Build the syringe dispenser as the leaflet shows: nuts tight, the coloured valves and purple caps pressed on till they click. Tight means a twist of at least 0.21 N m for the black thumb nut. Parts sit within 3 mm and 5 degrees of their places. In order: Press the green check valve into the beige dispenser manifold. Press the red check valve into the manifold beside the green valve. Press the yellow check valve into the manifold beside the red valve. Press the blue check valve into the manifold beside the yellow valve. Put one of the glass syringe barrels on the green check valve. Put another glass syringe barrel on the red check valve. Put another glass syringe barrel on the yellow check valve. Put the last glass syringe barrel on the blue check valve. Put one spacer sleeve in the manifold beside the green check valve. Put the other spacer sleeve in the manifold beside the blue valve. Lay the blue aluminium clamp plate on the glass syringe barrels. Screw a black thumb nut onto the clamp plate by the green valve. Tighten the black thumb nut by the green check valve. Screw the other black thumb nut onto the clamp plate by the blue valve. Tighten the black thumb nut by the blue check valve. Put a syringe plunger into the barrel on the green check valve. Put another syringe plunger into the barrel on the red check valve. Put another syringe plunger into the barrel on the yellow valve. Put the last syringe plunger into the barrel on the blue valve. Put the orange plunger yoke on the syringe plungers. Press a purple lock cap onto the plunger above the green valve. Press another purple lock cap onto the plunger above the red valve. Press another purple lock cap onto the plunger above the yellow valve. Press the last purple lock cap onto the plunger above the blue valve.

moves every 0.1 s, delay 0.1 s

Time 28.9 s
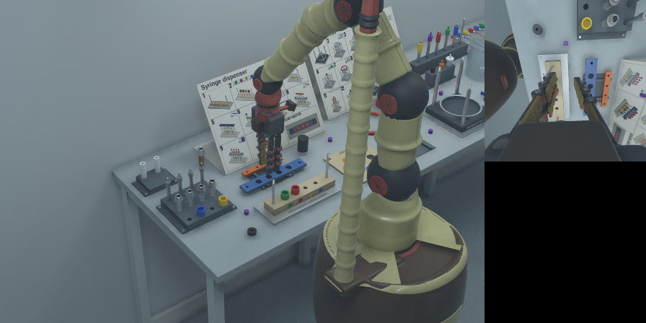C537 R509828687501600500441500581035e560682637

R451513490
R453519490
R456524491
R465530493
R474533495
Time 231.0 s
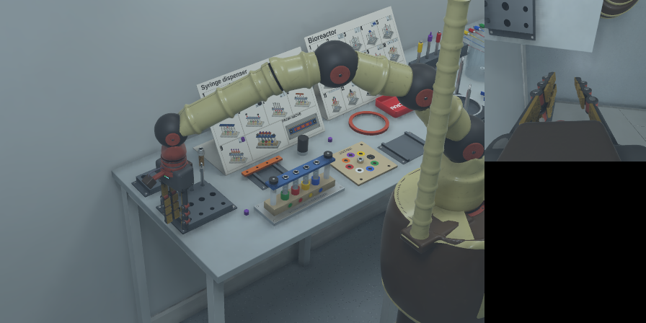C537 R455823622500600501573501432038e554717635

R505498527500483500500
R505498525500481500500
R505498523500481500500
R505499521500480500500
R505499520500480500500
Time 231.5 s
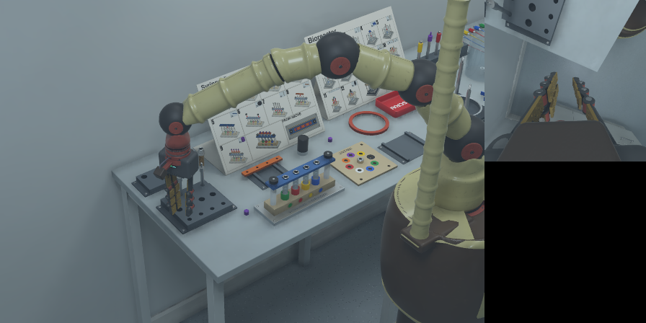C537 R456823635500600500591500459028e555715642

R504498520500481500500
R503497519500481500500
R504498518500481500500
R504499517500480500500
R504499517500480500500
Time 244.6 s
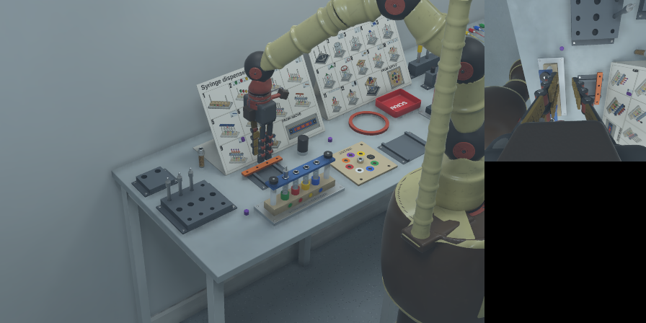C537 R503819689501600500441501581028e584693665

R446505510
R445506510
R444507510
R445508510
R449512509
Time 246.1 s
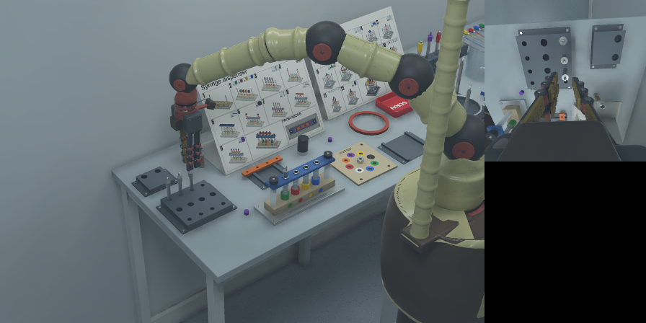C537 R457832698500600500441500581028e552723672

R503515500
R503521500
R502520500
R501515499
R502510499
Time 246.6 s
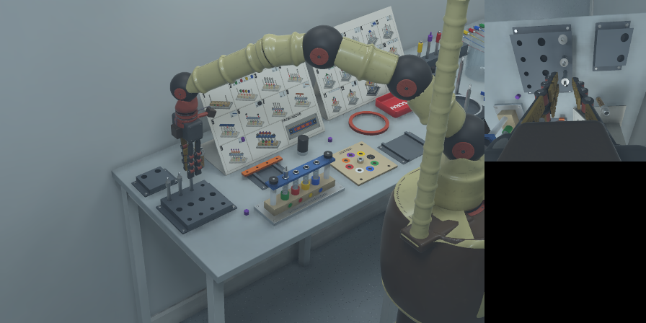C537 R457841698500600500441500581028e550728673

R502504499
hold
hold
R501498500500500500472
hold
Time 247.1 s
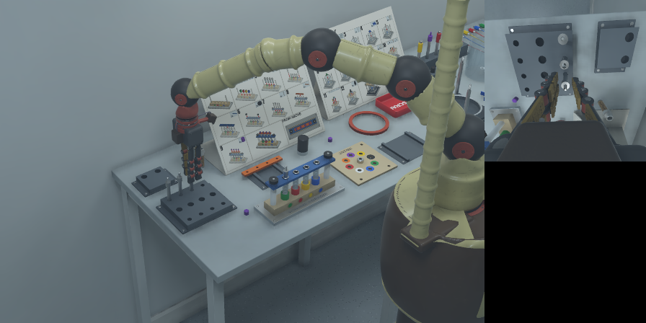C537 R457843698500600500441500581028e550729673

hold
hold
hold
hold
hold
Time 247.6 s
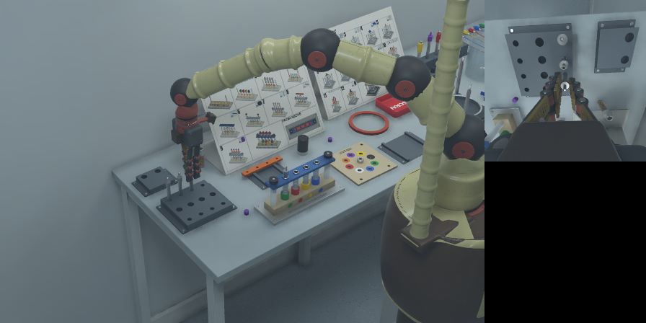C537 R457843698500600500441500581014e549729673

hold
hold
hold
hold
hold
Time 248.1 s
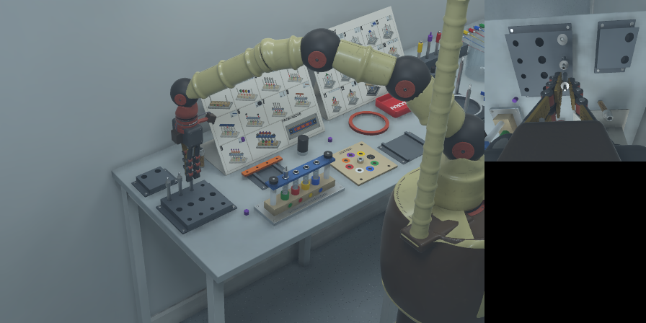C537 R457844698500600500441500581013e549729673

R502487500
R503476500
R508464499
R516461498
R529461497
R542467496
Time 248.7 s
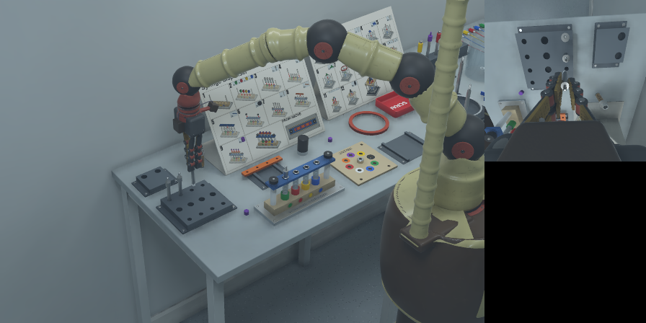C537 R461830698499600500441500581013e557716671

R551475496
R554480496
R555484495
R555485495
R555484495
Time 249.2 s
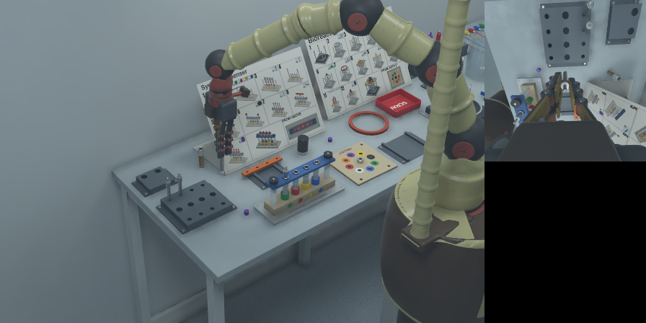C537 R487819695499600500441499581013e578697668

R556484495
R556485495
R556485495
R555485495
R554486495
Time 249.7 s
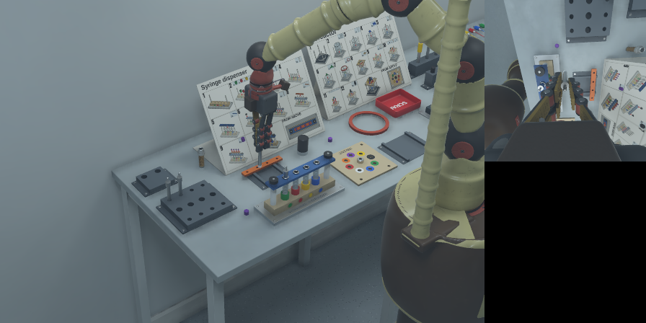C537 R515812693499600500442499581013e601684662

R551493496
R544500497
R530509497
R515513498
R506510499
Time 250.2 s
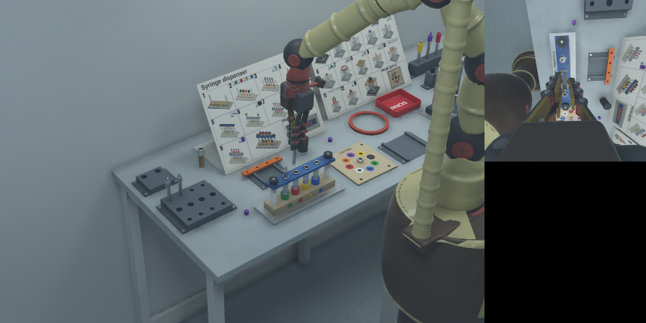C537 R535812691500600500441500581013e613680659

hold
R502498500
hold
hold
hold
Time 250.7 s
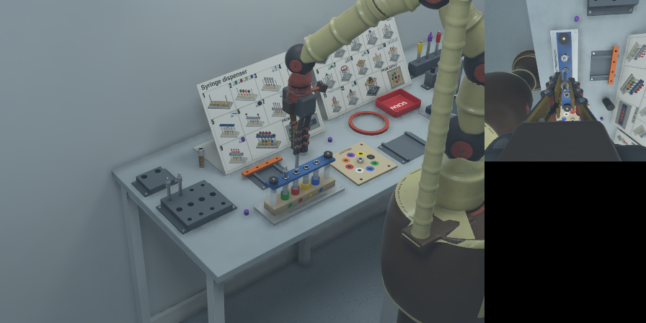C537 R536814691500600500441500581013e612680659

R501503500
R500506500
R501508500
R501506500
R502503500
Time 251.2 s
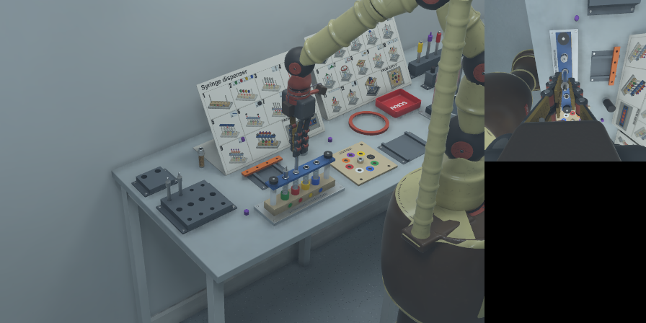C537 R535817691500600500441500581013e610682660

hold
hold
R502508499
R501519500
R501528500
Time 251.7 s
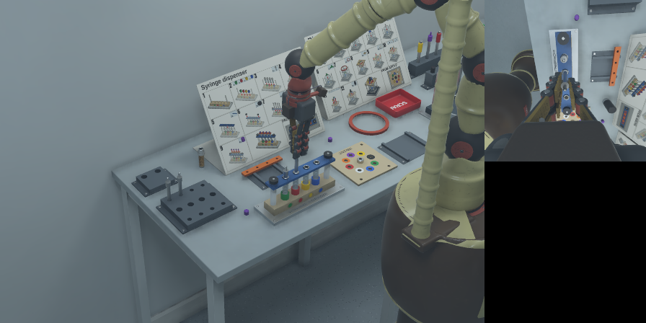C537 R536820691500600500442500581013e608683661

R501529500
R502524499
R503516499
R502506500
hold
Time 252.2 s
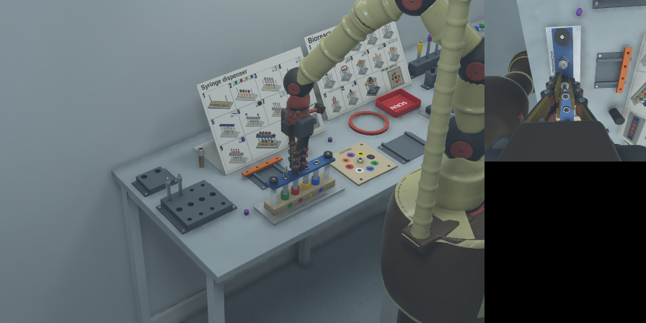C537 R535833691500600500441500581013e602687664

R502500500
hold
R502500500500500500515
hold
hold
hold
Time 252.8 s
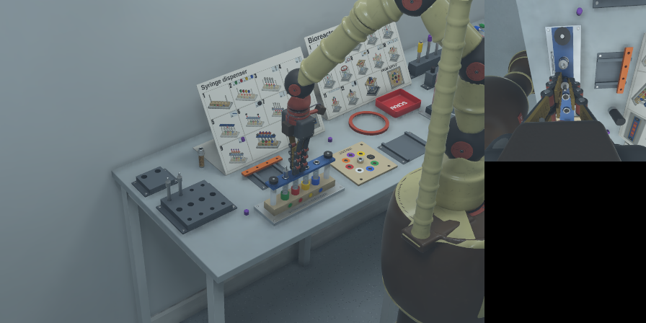C537 R536833691500600500442500581015e601687664

hold
hold
hold
hold
hold
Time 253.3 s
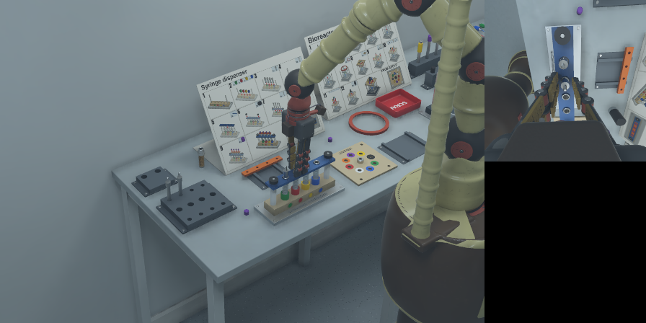C537 R536833691500600500441500581028e602687664

R501487500
R500475500
R498466500
R494466499
R481473500
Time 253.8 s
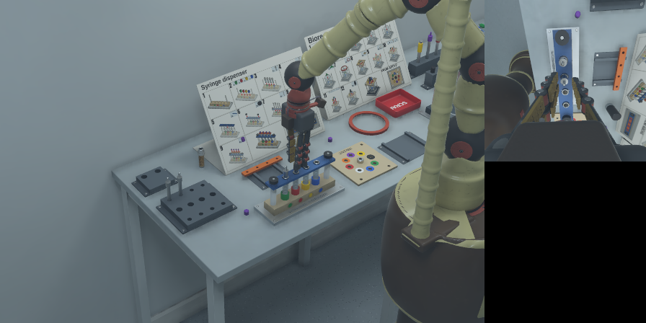C537 R535823691500600500441500581028e607683661

R466482500
R454494500
R449501500
R448504500
R448503500
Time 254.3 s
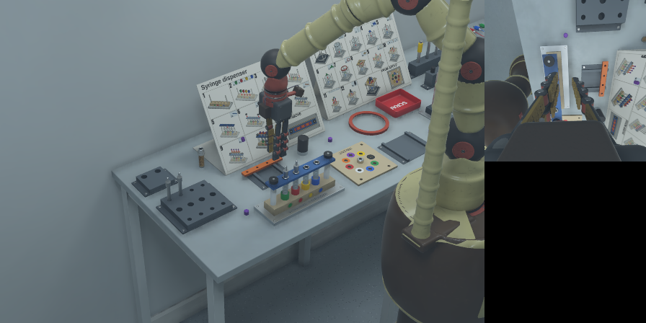C537 R514819691501600500441501581028e592689664

R449503500
R449503500
R448504500
R447504500
R447504499
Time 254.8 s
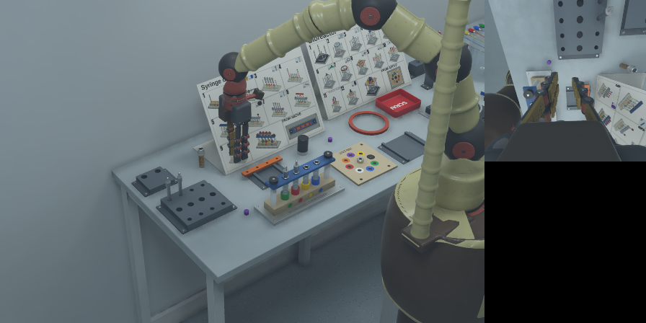C537 R486821692501600500442501581028e572701667

R447504500
R448505500
R449506500
R454510500
R462516500
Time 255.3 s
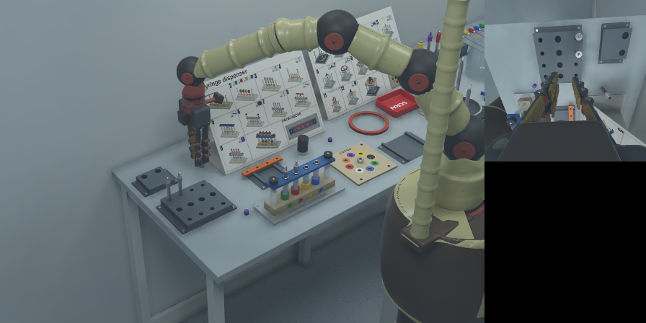C537 R458824692501600500441501581028e553721669

R476519500
R489516500
R498508500
hold
hold
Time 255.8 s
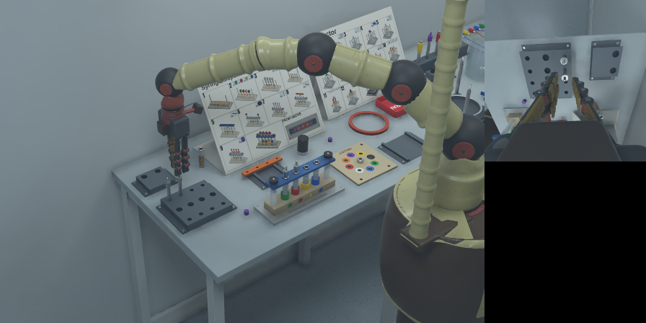C537 R449832692501600500441501581028e547730670

hold
R502507500
R502515500
R503521500
R502519500
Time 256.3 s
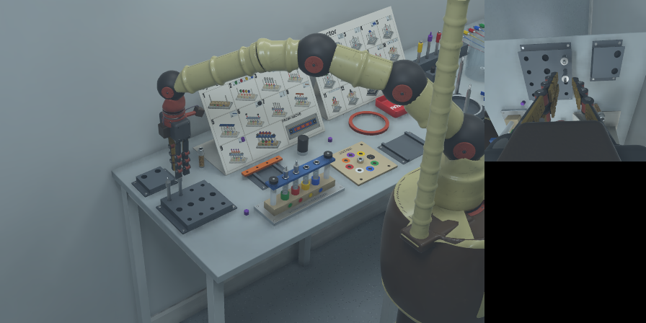C537 R449837692500600500441500581028e546732670

R502515499
R502510499
hold
R503500500
hold
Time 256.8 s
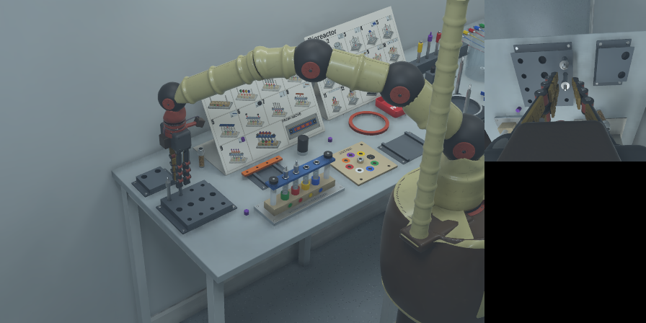C537 R449843692500600500441500581028e545734670

R502498500500500500472
hold
hold
hold
hold
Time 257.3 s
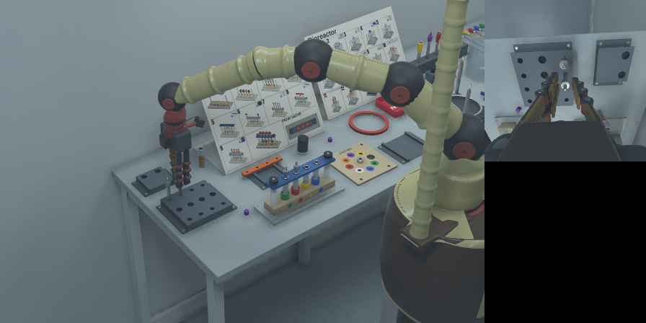C537 R449843692500600500441500581021e545735670

hold
hold
hold
hold
hold
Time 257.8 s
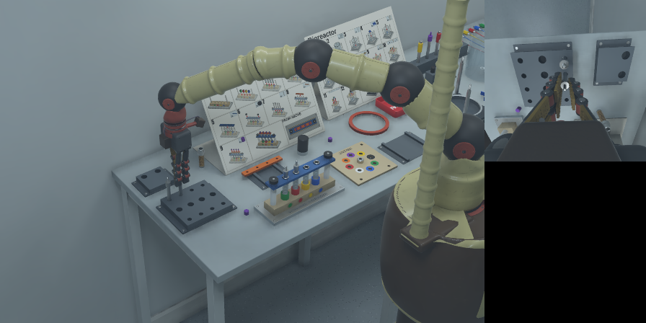C537 R449843692500600500441500581013e545735670

hold
hold
hold
R502487499
R503475500
R508461500
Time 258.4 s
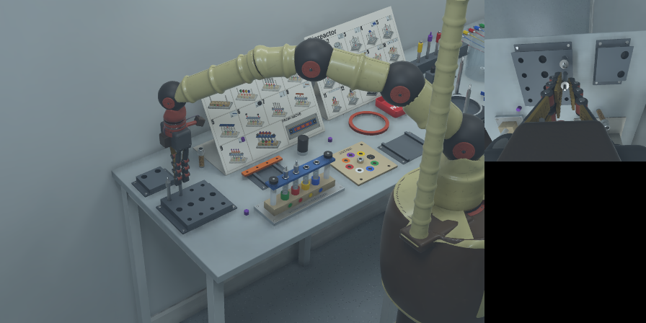C537 R449839692500600500441500581013e546732670

R516455501
R530456501
R543462502
R552470503
R556477503
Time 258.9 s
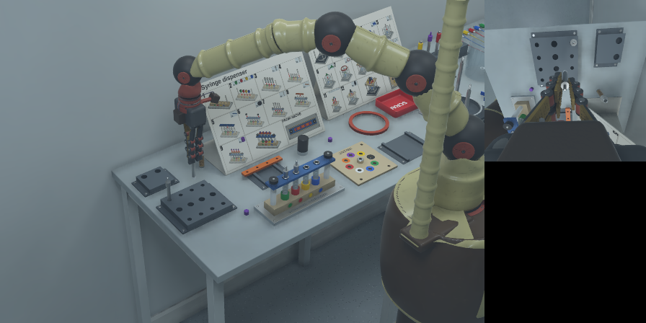C537 R465820693499600500441499581013e561711668

R558483503
R559486503
R559486504
R560486503
R560486503
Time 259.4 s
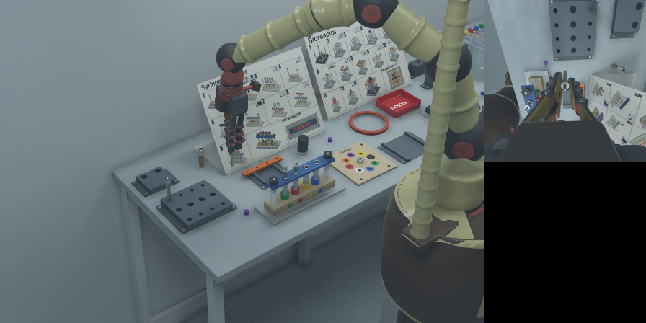C537 R495813694499600500442500581013e584693666

R560486503
R559486504
R559486504
R560488503
R559492503
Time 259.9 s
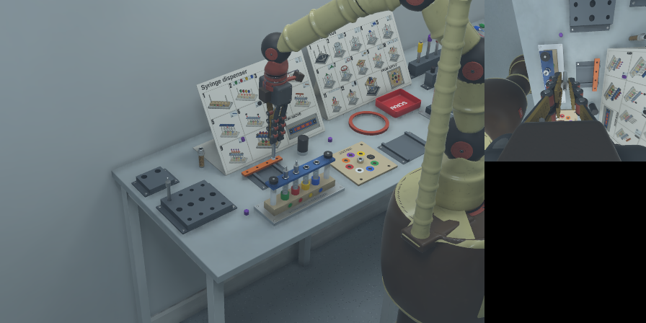C537 R525807696499600500441500581013e608681662

R553501503
R544511502
R528518502
R514519501
R505512500
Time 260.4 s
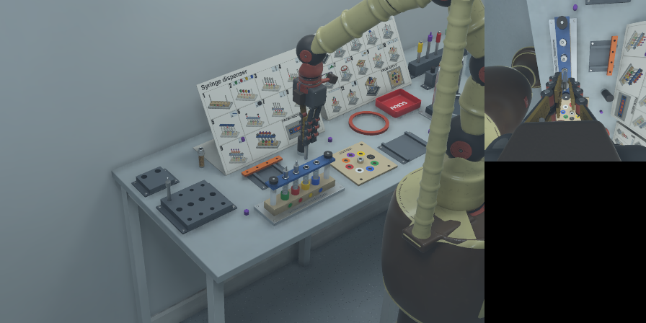C537 R544813697500600500442500581013e617680660

hold
R502498500
hold
hold
hold
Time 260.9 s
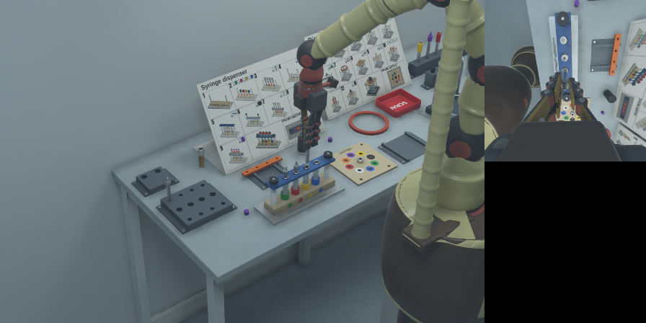C537 R544814697500600500441500581013e617680660

R501502499
R501506499
R501508499
R501506500
R501503500
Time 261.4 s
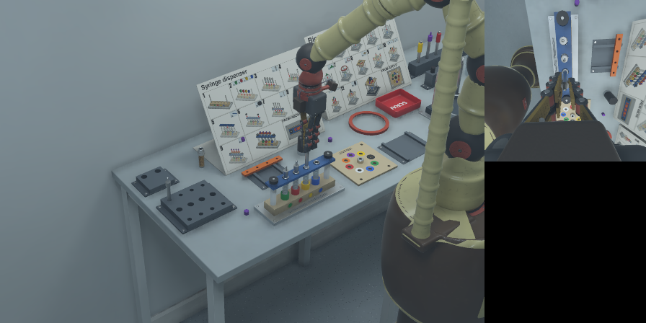C537 R543817697501600500441500581013e615681661

hold
hold
hold
R502508500
R502519500
R502528500
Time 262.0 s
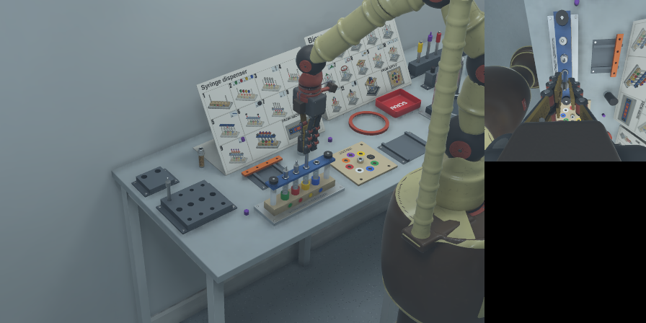C537 R544820697501600500441500581013e612682662

R501528500
R502524499
R502515499
R503507499
hold
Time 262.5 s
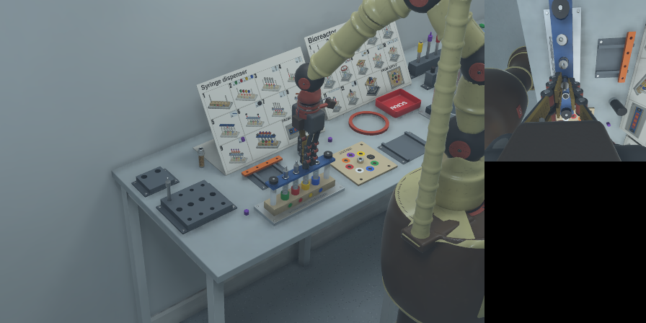C537 R543833697501600500441500581013e606686665

hold
hold
R501500500500500500515
hold
hold
